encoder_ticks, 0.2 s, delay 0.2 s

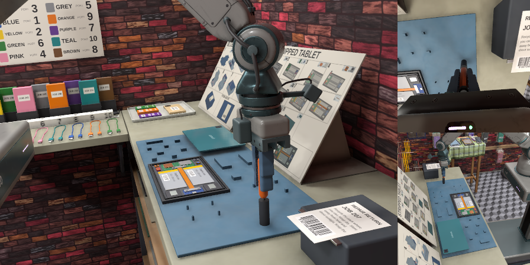R joints 4 50 -18 89 21 44 -34, 613 -157 87, 0 1 -100, 6 -100 -1, 15. Torso joints 572. Base. Camera 406 -747 359, 17 95 -28, 98 -19 -8
2092,2621,1840,3058,2285,2552,1657,15,572,0,0,2048

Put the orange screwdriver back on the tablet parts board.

2092,2622,1840,3058,2285,2550,1657,36,572,0,0,2048
